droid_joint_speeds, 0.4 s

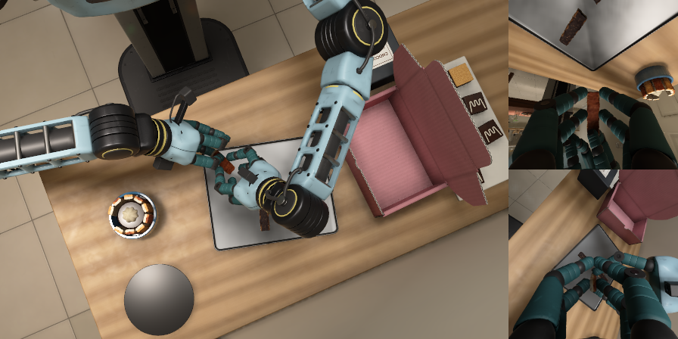R joints 84 46 -90 126 -102 50 -134, 401 17 187, 18 61 -77, 75 43 51, 0, tips 19 -6 130, 19 7 130, -19 11 132, -19 -11 132. L joints 68 16 -66 65 -78 105 -9, 448 28 146, -54 -32 -78, 51 -86 0, 15, tips 19 16 131, 19 -16 131, -19 -16 131, -19 16 131. Torso joints 751. Base. Camera 572 14 1060, -12 6 -99, 36 93 1

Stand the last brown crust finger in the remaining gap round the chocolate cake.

[0.04, 0.03, 0.04, 0.05, 0.06, 0.04, 0.02, 1.00, 0.000, 0.000, 0.000, 0.000, 0.000, 0.000, 0.000, 0.000, 0.000, 0.000, 0.000, 0.000, 0.04, -0.02, 0.00, -0.09, 0.00, 0.03, -0.06, 0.73, 0.000, 0.012, 0.000, 0.000, -0.010, 0.000, 0.000, -0.019, 0.001, 0.000, 0.019, 0.001, 0.000, 0.000, 0.000, 0.000]
